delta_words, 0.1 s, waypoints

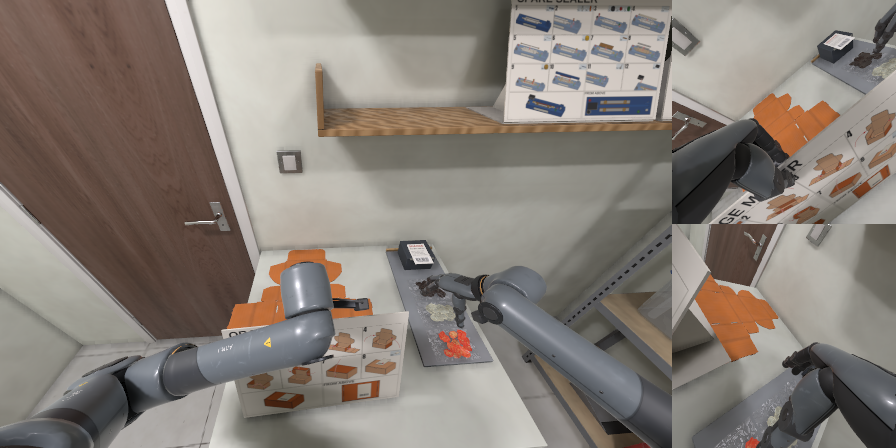R 297 577 368, 0 100 0, -48 0 88, 96, tips 17 -13 122, 29 106 123, 6 107 125, -18 107 121. L -36 507 272, 0 97 -24, 7 -24 -97, 0, tips 17 -38 123, 24 -52 125, 6 -52 124, -13 -51 121. Base. Head 8 38. Camera 1586, 0 62 79, 100 0 0

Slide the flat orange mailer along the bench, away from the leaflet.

R up 1t500500500i500500500m500500500r500500500 L up 30 away 40 tipaway 0t505468484i498520490m500507495r500504499 E499502
